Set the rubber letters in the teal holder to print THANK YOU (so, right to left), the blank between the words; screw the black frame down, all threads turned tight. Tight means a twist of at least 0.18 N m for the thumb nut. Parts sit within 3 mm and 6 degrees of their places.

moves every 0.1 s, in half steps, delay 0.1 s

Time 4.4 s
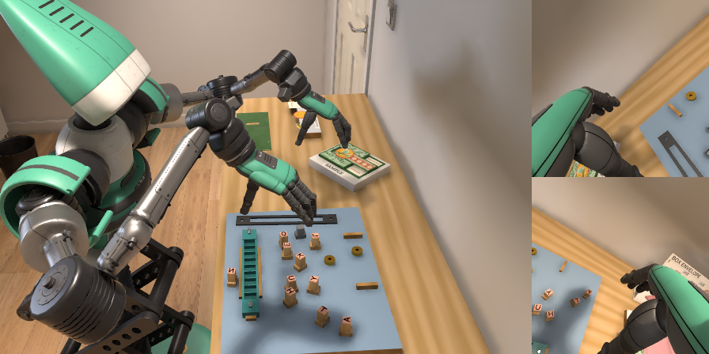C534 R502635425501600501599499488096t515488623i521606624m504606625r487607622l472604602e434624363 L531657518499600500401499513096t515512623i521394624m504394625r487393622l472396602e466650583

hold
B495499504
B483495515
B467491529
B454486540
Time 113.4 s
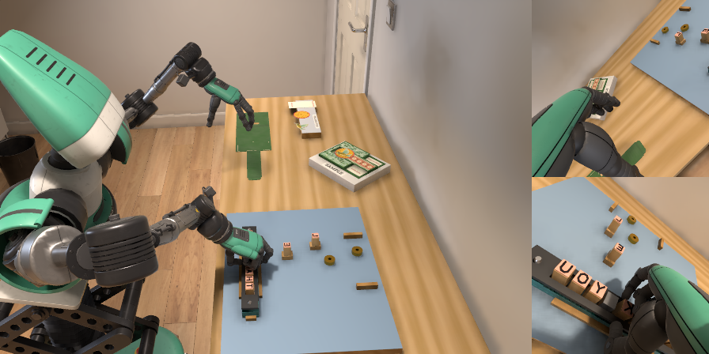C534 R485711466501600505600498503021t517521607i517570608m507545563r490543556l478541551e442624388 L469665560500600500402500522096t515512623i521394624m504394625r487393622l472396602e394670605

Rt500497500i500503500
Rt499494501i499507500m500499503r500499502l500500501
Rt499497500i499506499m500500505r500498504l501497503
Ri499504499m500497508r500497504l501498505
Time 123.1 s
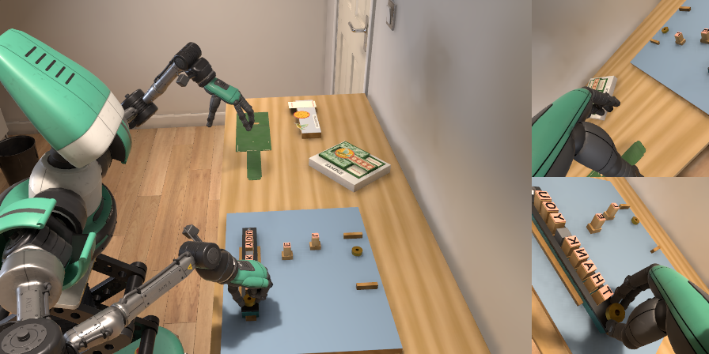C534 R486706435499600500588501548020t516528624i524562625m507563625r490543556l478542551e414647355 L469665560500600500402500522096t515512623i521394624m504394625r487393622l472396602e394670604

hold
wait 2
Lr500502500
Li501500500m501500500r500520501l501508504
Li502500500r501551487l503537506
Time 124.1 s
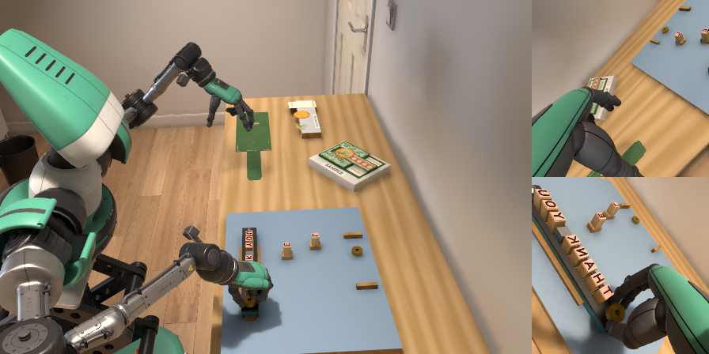C534 R486706435499600500588501548020t516528624i524562625m507563625r490543556l478542551e414647355 L469665560500600500402500522096t515512623i523394624m506394625r490460576l479462577e394670604

Lr500500498l500499491
Rt501509498i500496499m499495499 L502500497t500498501i501506501m500503500r500499496
Rt500503500i500499500m500498500 L519504482t500492501i501511501m500508500l500500498
Rt500499500i500501500m500501500 L538510463t500489501i500514501m500512500l500500499e523474501
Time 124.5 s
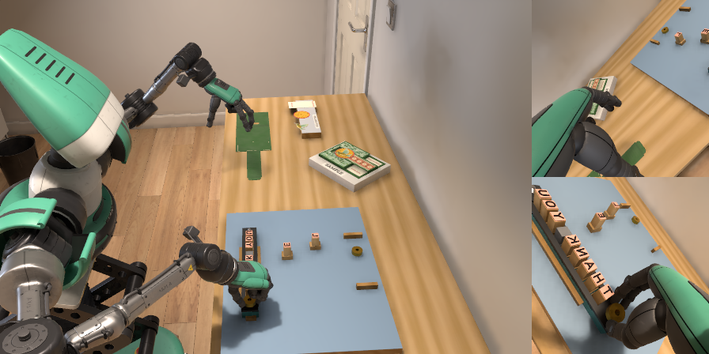C534 R486706435499600500588501548021t516527624i524562625m506563626r490543556l478542551e414647355 L470665559499600500402499522095t515509624i524401625m506397625r490460567l479461560e394668605

Rt500499500 L559518446500502500500t500487501i500512500m500512500e574510482
Rt500498500i500502500m500502500 L575522429t500488500i500511500m500512500
Rt500497500i500502500m500502500 L583526420t500488500i500511500m500512500
Rt500495500i500507500m500506500r500499501l500499501 L581524419498502499500t500488500i500512500m500512500
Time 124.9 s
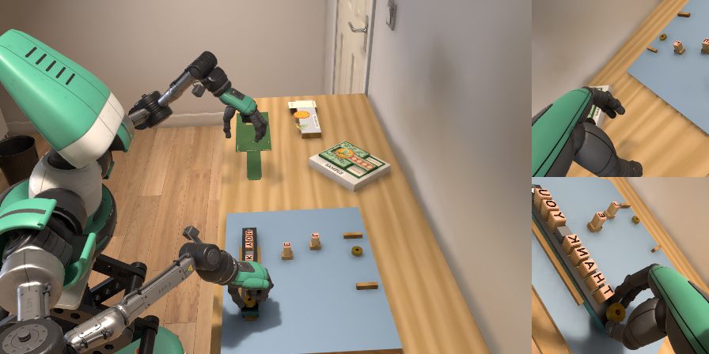C534 R486706435499600500588501548025t515525625i524565626m507566626r490543556l478542551e414647355 L484669546499600500403499523064t515494624i524416626m506413625r490460566l479461560e412672598

Rr501497503 L579524420t500488500i500510500m500512500
Rt500499500r500498506l501498505 L579524420499504497500t500490500i500505500m500505500
Rl501499504 L580526421t500497500i500503500m500505500
Rr500500503 L582526422501502498500t500498500m500503500
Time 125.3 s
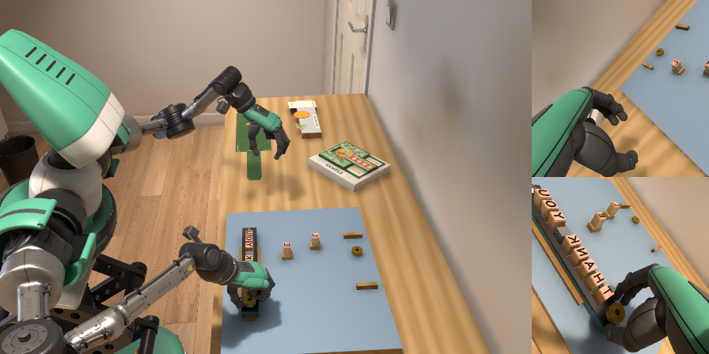C534 R486706435499600500588501548034t515522624i524571626m507571626r490540560l478540554e414647355 L498673532499600500403499525043t515482625i524425626m506423625r490460566l479461560e426675589

Rr500500502l501499503 L584526423500502500500i500502500m500502500
Rr500500502 L582526422t500493499i500504499m500504499r500500498l500500498
Rr500500502l501499503 L582526422498502499500t500499500i500501500m500501500r499500500l501500500
Rr500500502l500500502 L582526422i500499500r500500501l500500501
